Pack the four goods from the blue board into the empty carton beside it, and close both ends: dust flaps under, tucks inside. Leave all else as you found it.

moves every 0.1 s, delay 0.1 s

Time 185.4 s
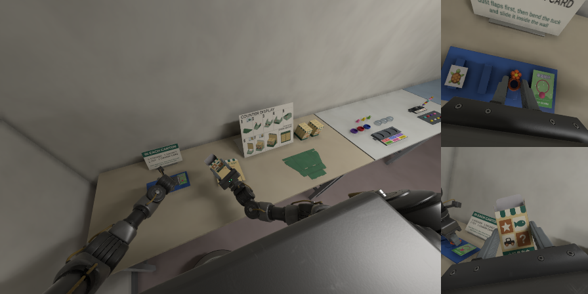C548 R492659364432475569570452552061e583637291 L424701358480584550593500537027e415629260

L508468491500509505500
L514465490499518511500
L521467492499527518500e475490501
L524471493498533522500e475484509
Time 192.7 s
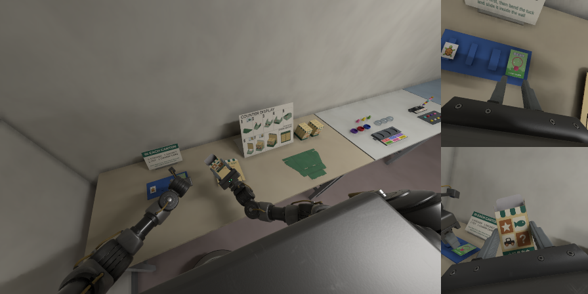C548 R492659364432475569570452552061e583637291 L444693351479584550592499539032e420633256

hold
L501500500
hold
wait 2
L499506505500501500530
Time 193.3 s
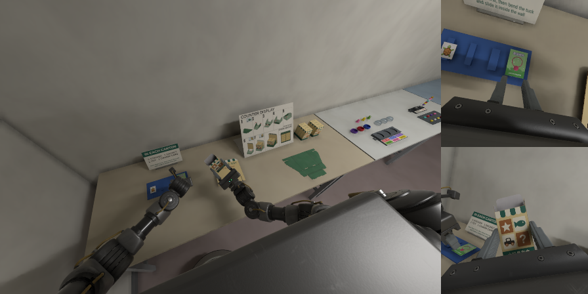C548 R492659364432475569570452552061e583637291 L444693352479584550592500539032e420633256

L498513509
L497517512
L496517511
L497514509
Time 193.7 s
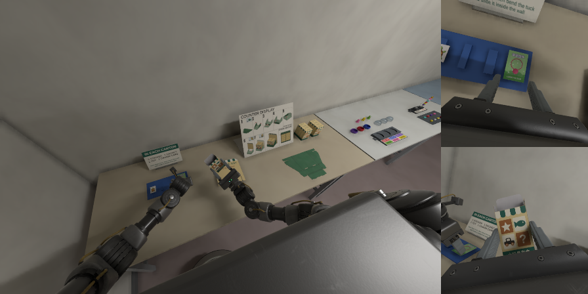C548 R492659364432475569570452552061e583637291 L443698355480584551593500538062e423632258

L497511506
L499507504
hold
hold
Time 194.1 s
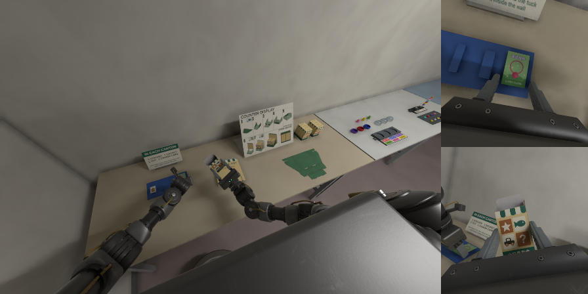C548 R492659364432475569570452552061e583637291 L442702358480584551593500538062e425631262

L500500500
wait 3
L500500500500501500497
hold
hold
L499500500500500500497
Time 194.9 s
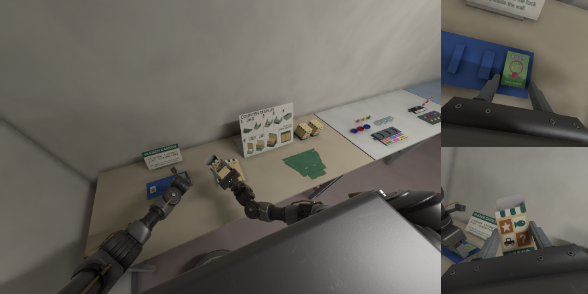C548 R492659364432475569570452552061e583637291 L442703358480584551593500537059e425630262

hold
L500500500500500500497
hold
L500500499500500500497
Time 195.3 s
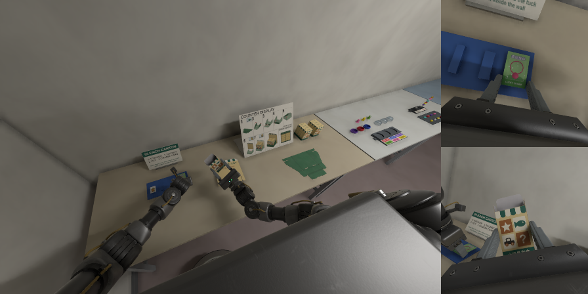C548 R492659364432475569570452552061e583637291 L442703358480584551593500537053e425630262

hold
L500500500500500500497
L500500500
hold
L501494498500500500496
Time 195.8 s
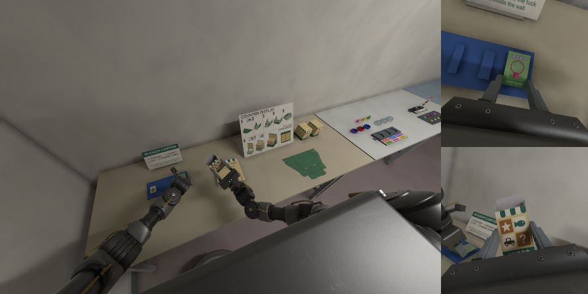C548 R492659364432475569570452552061e583637291 L442703358480584551593500537050e425630262

L502483495500500500509
L504471493500504503500
L507463491499513508500
L509462491499523515500
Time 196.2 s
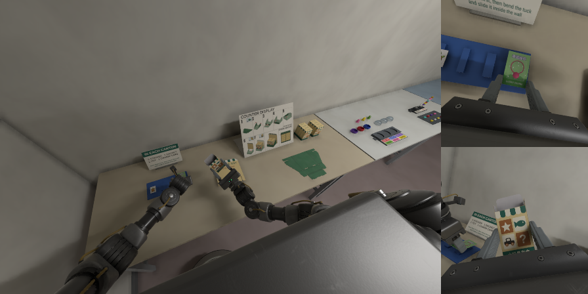C548 R492659364432475569570452552061e583637291 L443693355480583552595504530050e420631259

L511465492498530520500e469487508
L513467493498535524500
L513469494498536526500
L513469494497537527500
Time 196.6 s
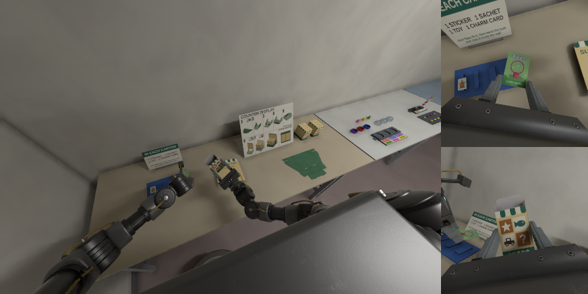C548 R492659364432475569570452552061e583637291 L448681352480579558595529493050e411627261

L513468494497536528500
L513467494498535529500
L514468494498534529500
L513468494498533530500
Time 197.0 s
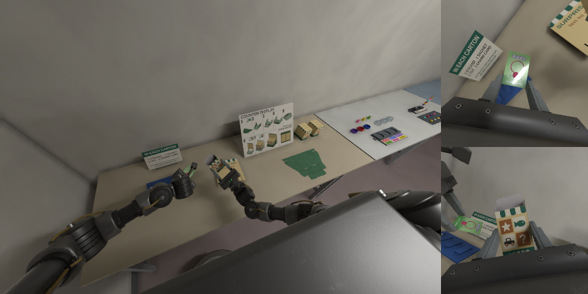C548 R492659364432475569570452552061e583637291 L453668350480573565564560452050e402619268

L513468493498533531500
L513468493498532531500
L514468494498531532500
L514468494498530533500
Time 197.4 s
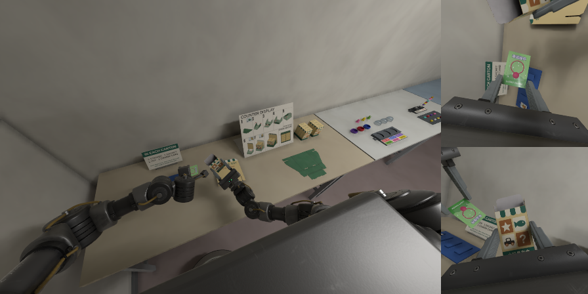C548 R492659364432475569570452552061e583637291 L458656347481568571508573432050e400612274

L514467494498529533500
L516467496498528533500
L521465501499527533500
L528468511500521527500
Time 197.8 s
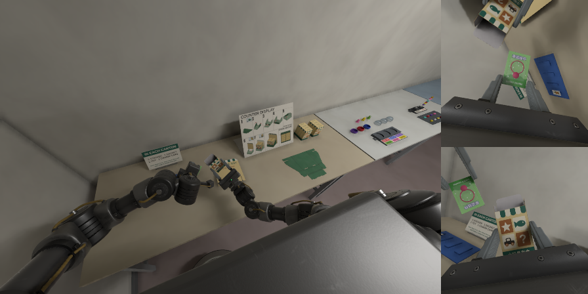C548 R492659364432475569570452552061e583637291 L464643345481562577450561439050e405613276

L533475523500512516500
L532483528500505506500
L525489523
L516493514
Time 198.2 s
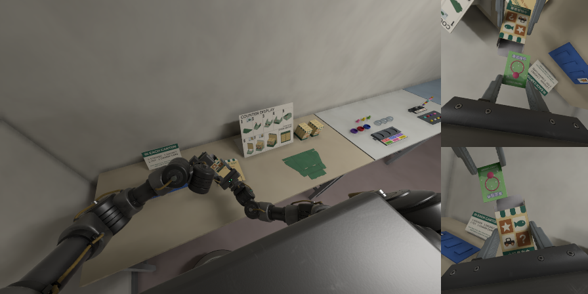C548 R492660363432475569571452552061e582637291 L476633355482558579430548448050e419610284

L507496506500500500500
hold
L500500500
hold
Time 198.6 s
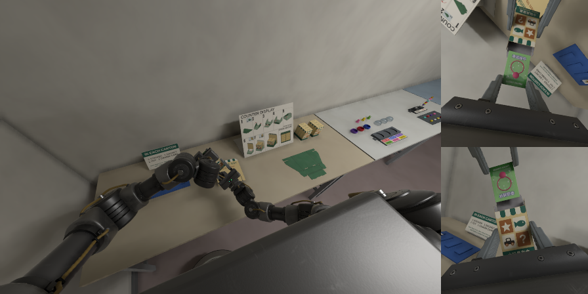C548 R492659364432475569570452552061e583637291 L479632357481558579430548448050e422609286

hold
hold
hold
L502506502498501499500
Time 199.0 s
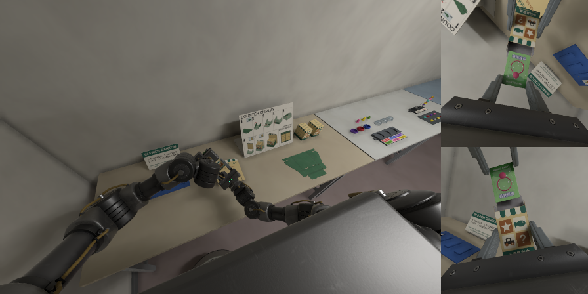C548 R492660364432475569570452552061e583637291 L479632357481558579430548448050e422609286

L506513505497501498500
L508516506
L509516505499500499500
L509517503
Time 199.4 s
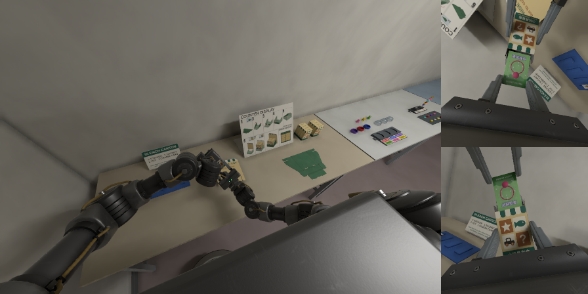C548 R492659364432475569570452552061e583637291 L481637359483561578430548447050e423607288

L508516502
L508515502
L508513502
L505508501
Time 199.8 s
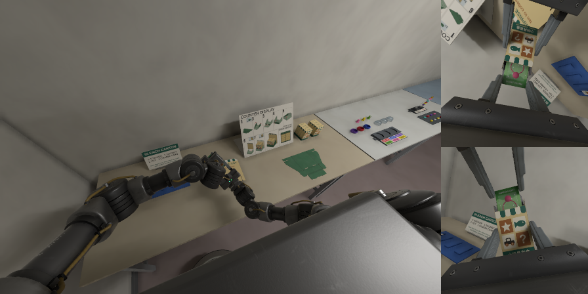C548 R492659364432475569570452552061e583637291 L485644360483561578430548447050e425602292

hold
hold
hold
L499500500500500500510
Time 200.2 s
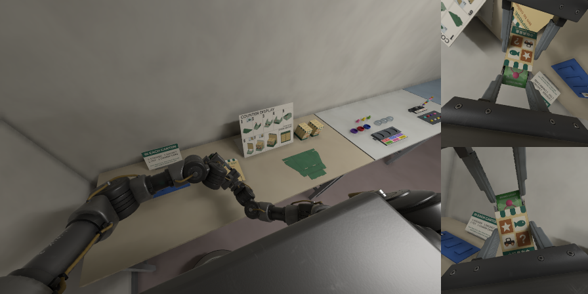C548 R492659364432475569570452552061e583637291 L485645360483561577430548447050e425602292

L500500500500500500505
hold
hold
hold
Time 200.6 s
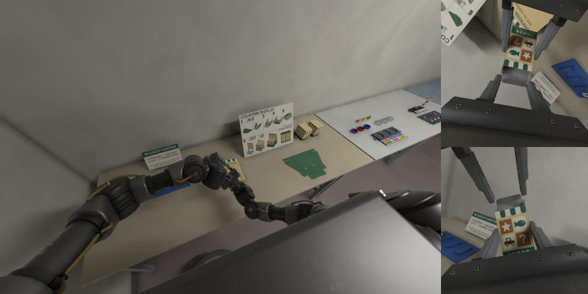C548 R492660364432475569570452552061e583637291 L485645360483561577430548447055e425602292

hold
L501496495
L502489487
L496487480500497496500
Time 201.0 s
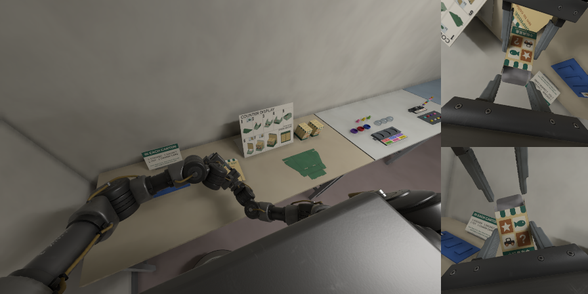C548 R492660364432475569570452552061e583637291 L485644359483561577430548447055e425602291

L486490476500491489500
L472500478501483481500
L461512484501476473500
L454521489501472469500
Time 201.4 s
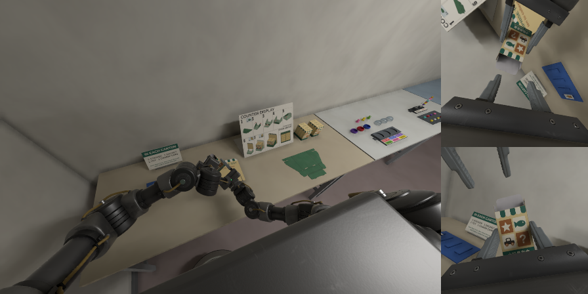C548 R492659364432475569570452552061e583637291 L479642350483563575449560438055e421612283

L452525491501470468500
L452524490502469469500
L452524490502468470500
L453524490502468470500
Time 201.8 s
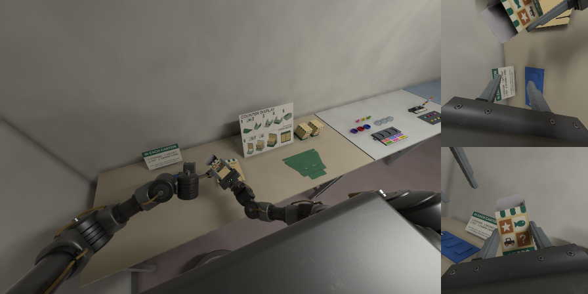C548 R492660364432475569570452552061e583637291 L460651346482569570506572430055e406617272

L453524490502468471500
L452524490502467471500
L452524490502467472500
L452524490502466473500
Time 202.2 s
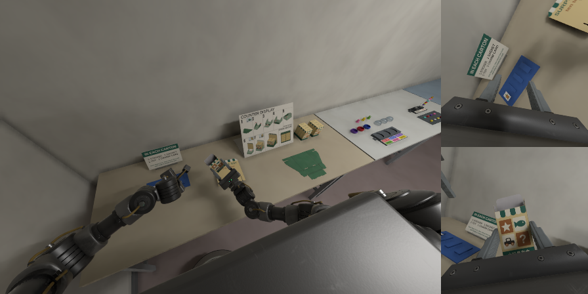C548 R492659364432475569570452552061e583637291 L442661342481575564562559448055e396622257

L453523490503466474500
L454523491503465475500e507518462
L453524491503464475500
L452524491503464476500
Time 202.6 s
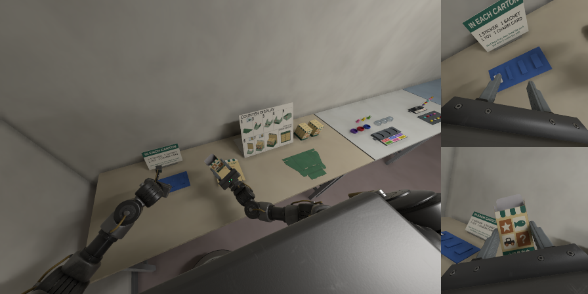C548 R492659364432475569570452552061e583637291 L423670338480580557594532489055e397631240

L453526490503464477500
L459531495502469481500
L472539502501480488500
L484539507501490495500
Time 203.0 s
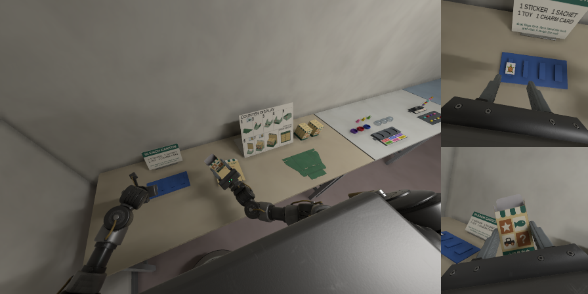C548 R492659364432475569570452552061e583637291 L406682335480584551594502533055e407638230

L493531509
L498520506
L500509503
L501502501
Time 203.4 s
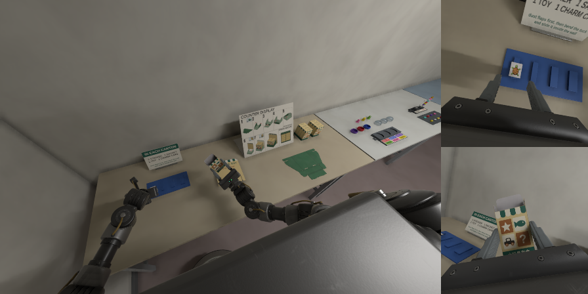C548 R492660363432475569570452552061e583637291 L403693337479584550592500538055e408637232

hold
hold
hold
L500500500
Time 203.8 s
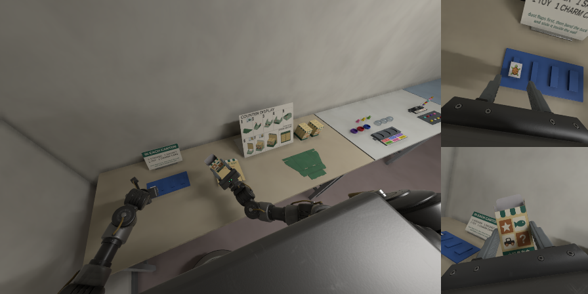C548 R492660364432475569570452552061e583637291 L403693337479584551592500538055e408637233

hold
hold
L498507504500500500487
L497514509
L496518512
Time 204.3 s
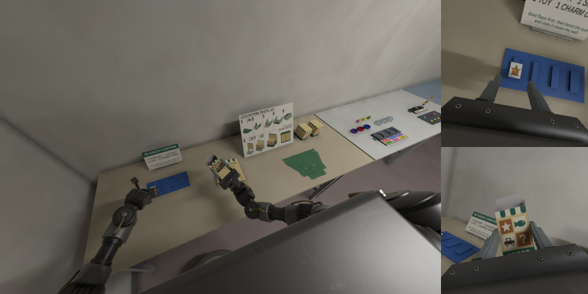C548 R492659364432475569570452552061e583637291 L402695338479584551592500538055e408637233

L497517511
L497514509
L498511507
L498507504
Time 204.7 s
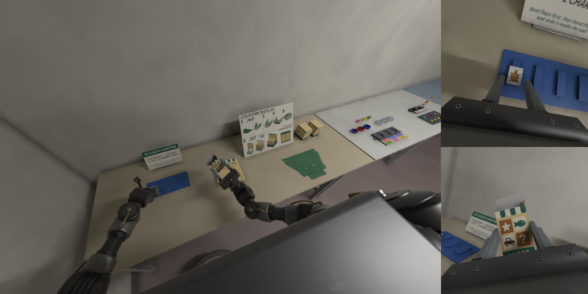C548 R492660364432475569570452552061e583637291 L401702342479584551592500538042e409636238

L499503502
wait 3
L500500500500500500489
hold
hold
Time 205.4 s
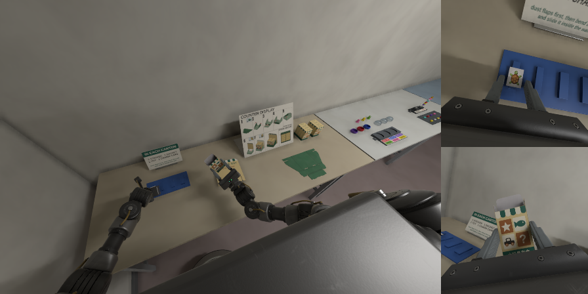C548 R492660364432475569570452552061e583637291 L400703343479584551592500538042e410636240

hold
hold
hold
L501494498
L502483495
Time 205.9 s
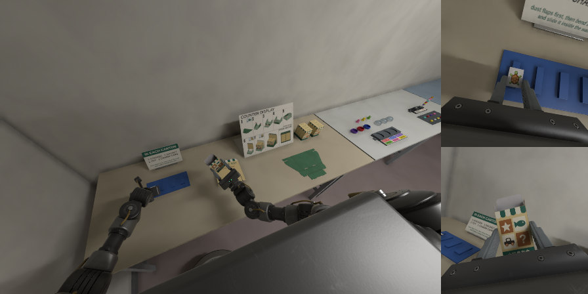C548 R492660364432475569570452552061e583637291 L400703343479584551593500538031e410636240

L507472493499505503500
L516465494499514508500e484497489
L527465496499524515500
L535468500498531520500
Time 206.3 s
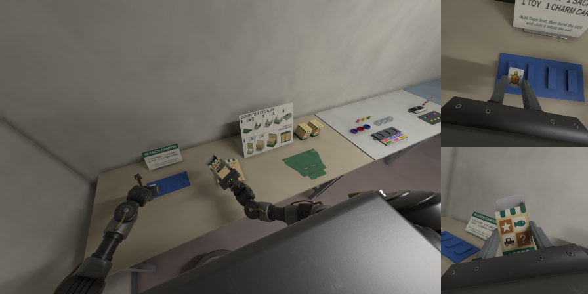C548 R492660364432475569570452552061e583637291 L406690341479582553597510522031e404635236

L539472502497535524500
L540472503497536525500
L540473503498537526500
L541472503498536527500
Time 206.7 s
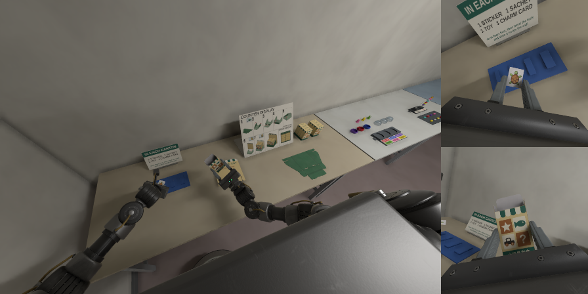C548 R492660364432475569570452552061e583637291 L420680342479578559590538481031e397631239

L540472502498535528500
L540472502498534529500
L540472502498534530500
L541472503498533530500
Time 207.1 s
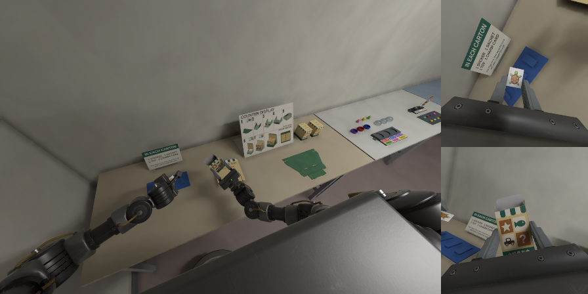C548 R492660364432475569570452552061e583637291 L436669343480572566550566444031e389620253

L542472503497533531500
L541473502497531532500
L541472501498531532500
L540472502499530532500
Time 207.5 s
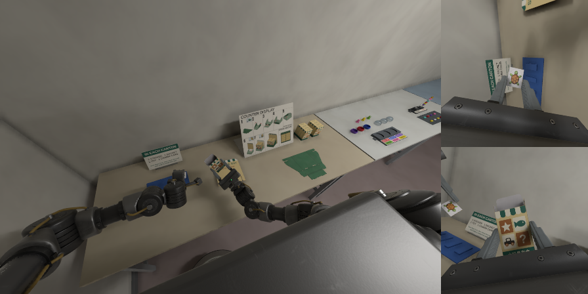C548 R492660364432475569570452552061e583637291 L452658344481566572491572431031e392610270

L543471505499529533500
L546471510499526532500
L547472518499520525500
L544478526499511514500
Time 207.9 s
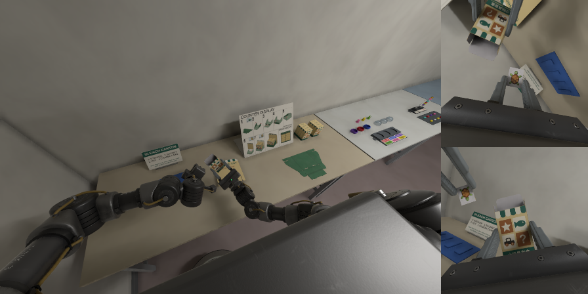C548 R492660364432475569570452552061e583637291 L469647347482560578437554444031e403605282

L536484528
L526489523500501501500
L515493514
L507496507
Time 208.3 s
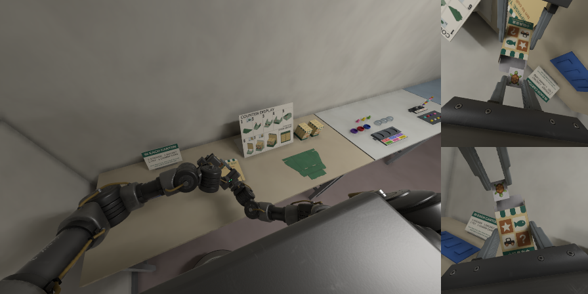C548 R492660363432475569570452552061e582637291 L481641357482559579430548448031e418605288

hold
hold
hold
hold
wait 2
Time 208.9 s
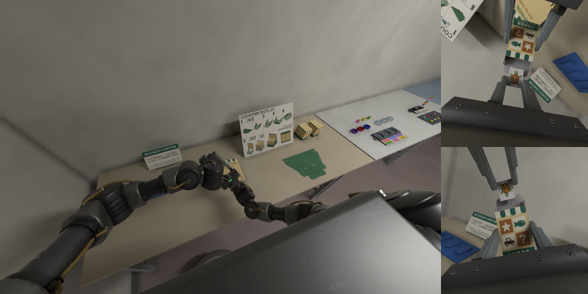C548 R492660364432475569570452552061e583637291 L483640358482559579430549448031e421605289

L503506501
L506511502
L508515503500500501500
L508515503
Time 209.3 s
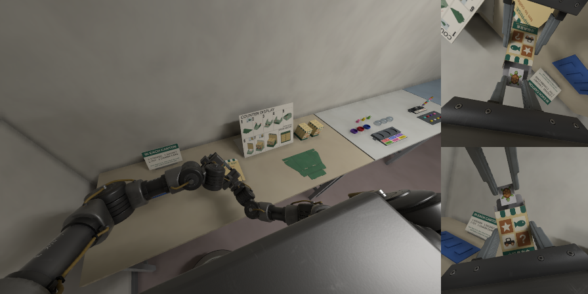C548 R492660364432475569570452552061e583637291 L484643359482559579430549448031e422604290

L508514502
L507511500
L504507499
hold
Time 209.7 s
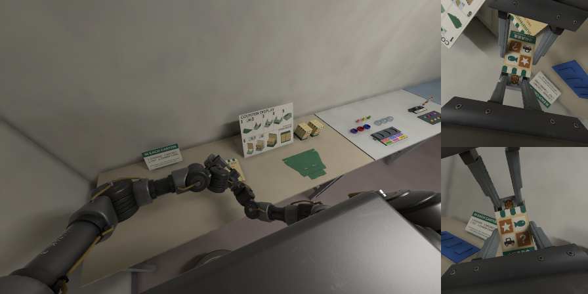C548 R492660364432475569570452552061e583637291 L487648360481558579429548448031e426603291

hold
hold
L500500500500499500506
hold
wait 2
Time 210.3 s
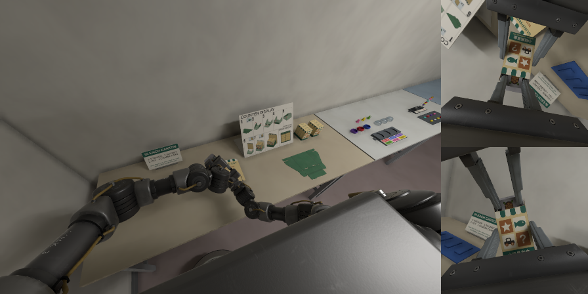C548 R492660364432475569570452552061e583637291 L487648360481559579430548447032e426603291

L500497498498502498500
L498492495494505496500
L496489495490507493500
L495491497487509490500
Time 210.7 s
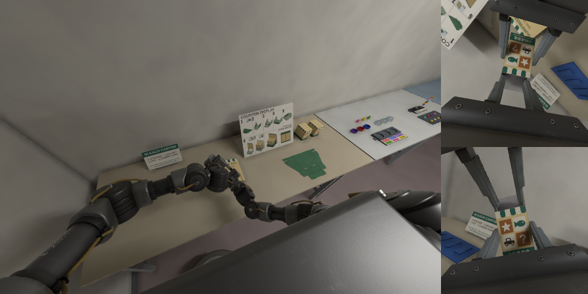C548 R492660363432475569570452552061e582637291 L487647359485562577430548448037e424605289

L496493500485511488500
L496495500486510489500e529534471
L497496501488508491500e536521482
L498497501492506494500e528509492
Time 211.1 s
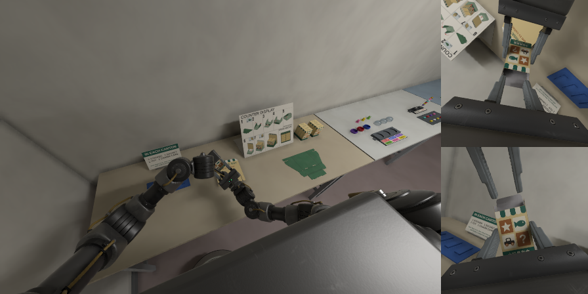C548 R492659364432475569570452552061e583637291 L486644358505576565430548448037e429620277

L498499500495503497500
L498499499498501499500
hold
hold
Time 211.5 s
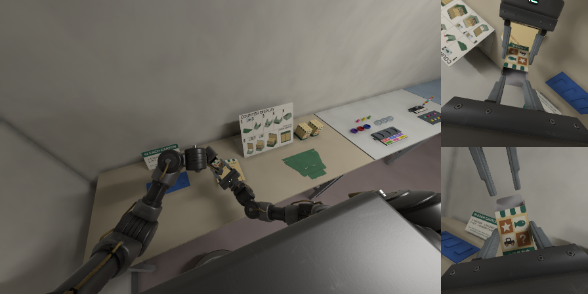C548 R492659364432475569570452552061e583637291 L485643358513581558430548448037e437622274

hold
L500500501
hold
hold
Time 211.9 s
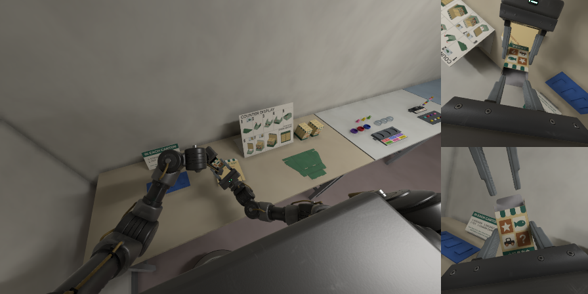C548 R492659364432475569570452552061e583637291 L485643358513581558429548448037e437622275

hold
L500500499500500500536
hold
hold
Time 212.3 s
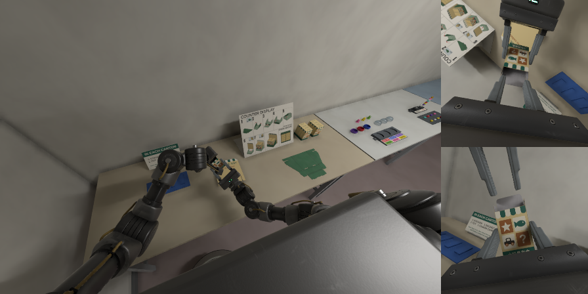C548 R492659364432475569570452552061e583637291 L485643358512581558429548448037e437622275

hold
hold
hold
L501501501
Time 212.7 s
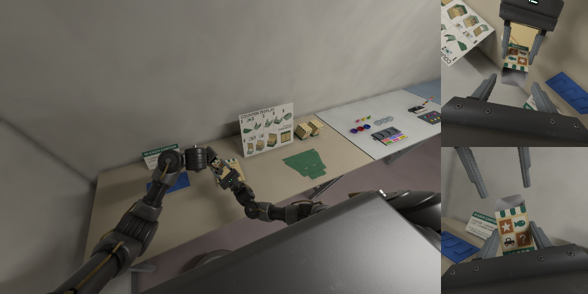C548 R492659364432475569570452552061e583637291 L485643358512581558429548448073e437622275

L502506504
L504511507
L504514508
L503513507
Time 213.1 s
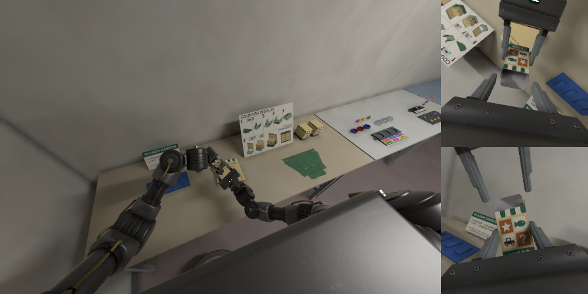C548 R492659364432475569570452552061e583637291 L486645359512581558429548448073e434621276

L502508504
hold
hold
L500500499501499500460
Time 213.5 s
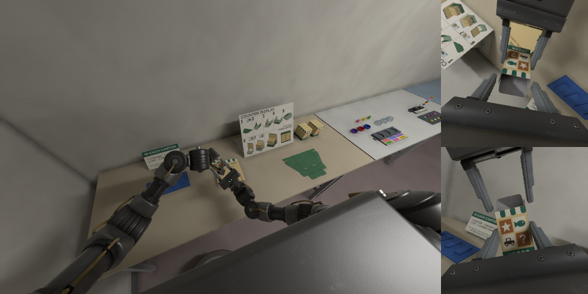C548 R492659364432475569570452552061e583637291 L487649361512581558429548448073e432619278

L499500500500499500460
L499500500500500500460
L500500500500500500460
L500500500500500500490
